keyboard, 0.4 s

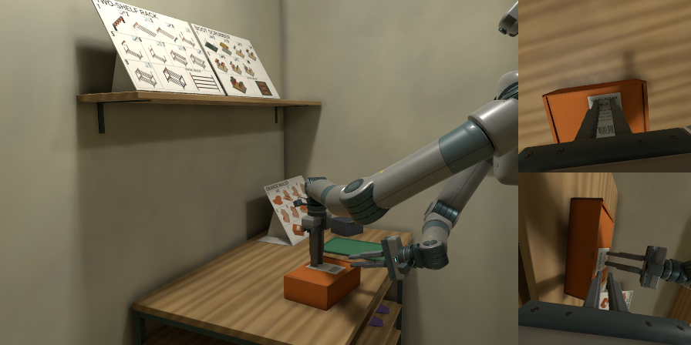R 302 480 1333, -77 26 59, -21 -96 16, 14. L 187 500 1388, 0 100 0, 60 0 80, 26. Base. Camera 1412, 0 13 99, 100 2 0

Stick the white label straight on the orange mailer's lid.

R> d58 r38 w56 L> d7 r16 s5
